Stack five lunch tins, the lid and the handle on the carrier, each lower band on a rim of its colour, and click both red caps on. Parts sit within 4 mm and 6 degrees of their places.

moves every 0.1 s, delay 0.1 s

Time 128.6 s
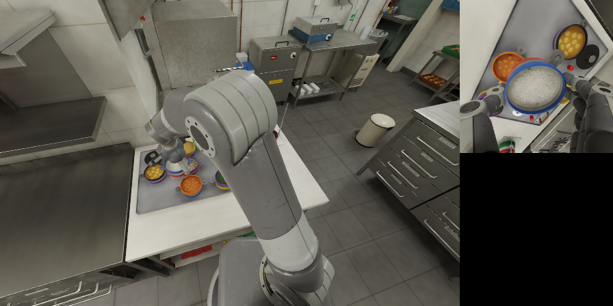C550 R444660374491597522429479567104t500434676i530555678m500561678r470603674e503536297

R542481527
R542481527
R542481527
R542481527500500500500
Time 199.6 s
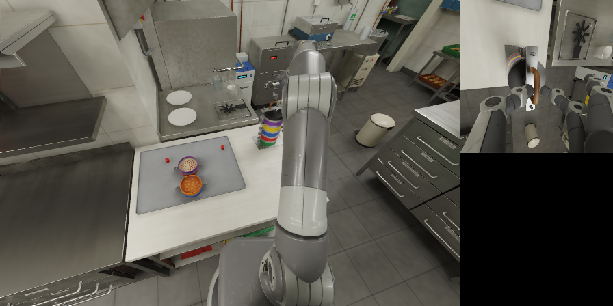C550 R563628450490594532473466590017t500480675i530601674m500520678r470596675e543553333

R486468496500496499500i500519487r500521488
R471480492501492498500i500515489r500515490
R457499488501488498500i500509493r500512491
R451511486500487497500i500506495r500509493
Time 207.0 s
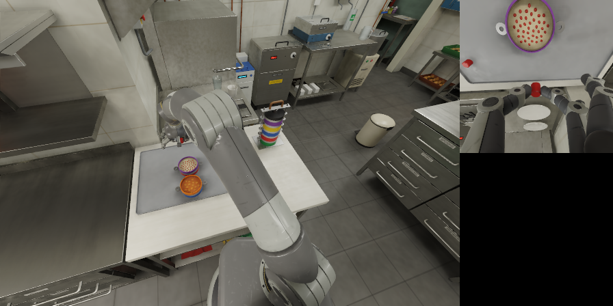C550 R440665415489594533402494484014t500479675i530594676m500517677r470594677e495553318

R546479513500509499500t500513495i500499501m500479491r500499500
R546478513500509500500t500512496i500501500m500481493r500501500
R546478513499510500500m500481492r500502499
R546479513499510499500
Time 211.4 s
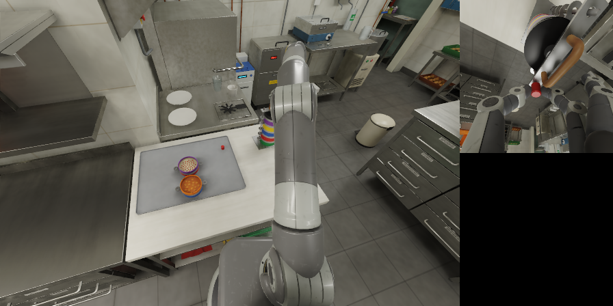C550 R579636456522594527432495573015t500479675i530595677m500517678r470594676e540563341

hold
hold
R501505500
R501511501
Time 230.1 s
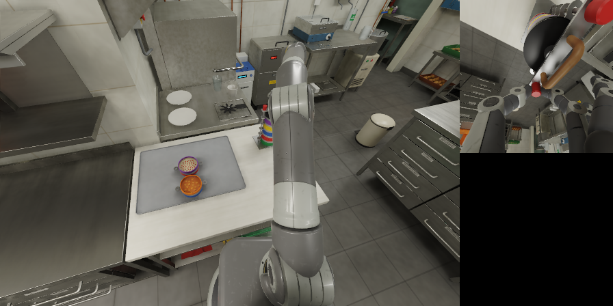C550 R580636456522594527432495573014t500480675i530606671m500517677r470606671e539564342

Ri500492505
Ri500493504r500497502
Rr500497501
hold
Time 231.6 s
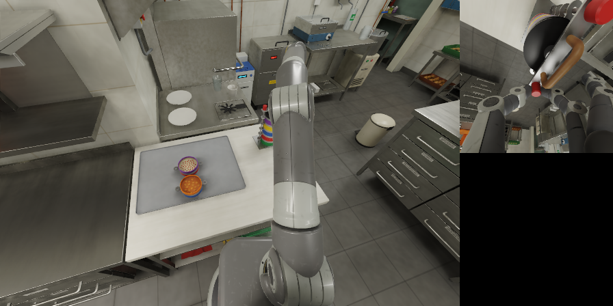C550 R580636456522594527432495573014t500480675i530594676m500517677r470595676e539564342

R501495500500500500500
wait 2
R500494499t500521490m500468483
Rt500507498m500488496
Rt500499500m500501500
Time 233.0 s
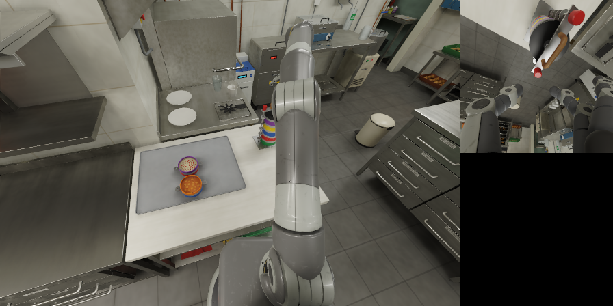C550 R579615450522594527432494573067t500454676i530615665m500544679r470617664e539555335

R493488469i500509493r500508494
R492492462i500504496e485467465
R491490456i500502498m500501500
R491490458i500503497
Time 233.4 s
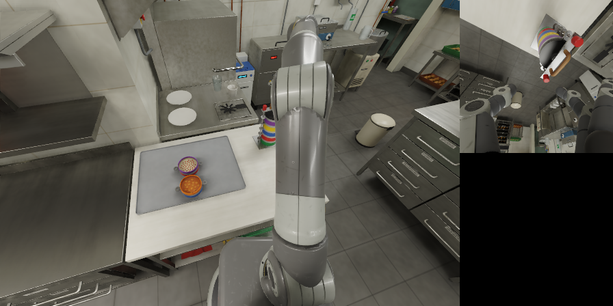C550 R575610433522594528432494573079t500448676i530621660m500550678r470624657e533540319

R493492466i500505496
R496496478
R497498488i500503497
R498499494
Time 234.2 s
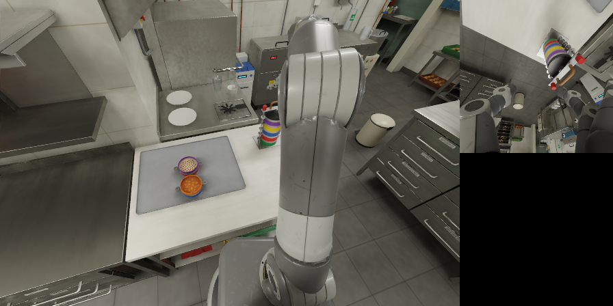C550 R573608422522594527432495573079t500448676i530625656m500550678r470624657e532533308

hold
hold
hold
hold
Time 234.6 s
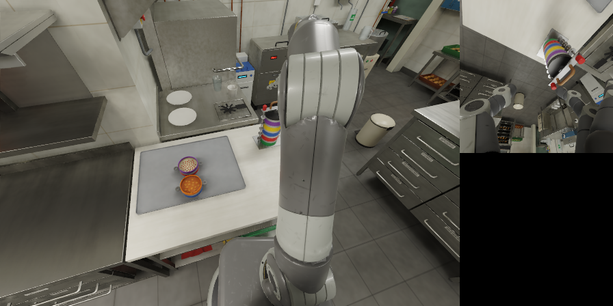C550 R573608422522594527432495573079t500448676i530625656m500550678r470624657e532533308

hold
hold
hold
hold
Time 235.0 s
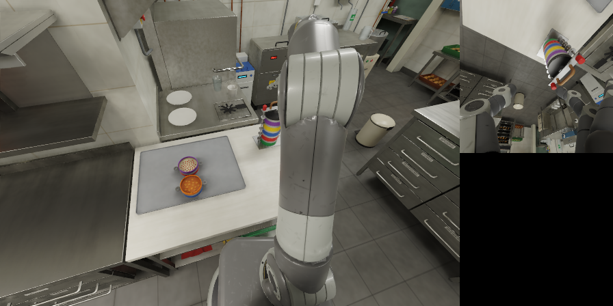C550 R573608422522594527432495573079t500448676i530625656m500550678r470624657e532533308

done
